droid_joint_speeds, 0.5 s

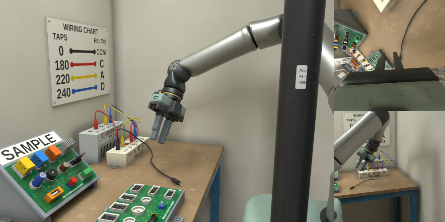R joints -16 51 58 91 -12 63 12, 272 484 110, -50 16 -85, 70 -50 -51, 22. Torso joints 456. Base. Camera -525 201 343, 94 30 -18, 30 -95 0

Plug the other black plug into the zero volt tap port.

[-0.61, 0.15, -0.45, -0.31, -0.17, 0.90, 0.62, 0.80, -0.005, 0.000, 0.000, 0.000]
